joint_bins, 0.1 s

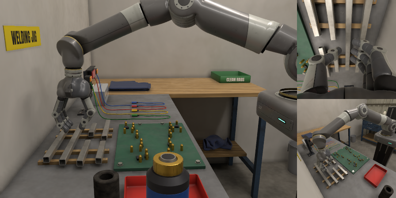R joints 27 62 23 55 -43 76 -26, 769 -204 86, 4 0 -100, 100 -3 4, 27, tips 0 -26 176, 30 24 178, 0 24 178, -30 24 178. Torso joints 809. Base. Camera 548 740 417, -5 -97 -25, -100 5 0

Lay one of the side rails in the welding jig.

127 129 128 126 128 128 127 46 128 128 128 128 128 128 128 128 128 128 128 128 128 128 128 128
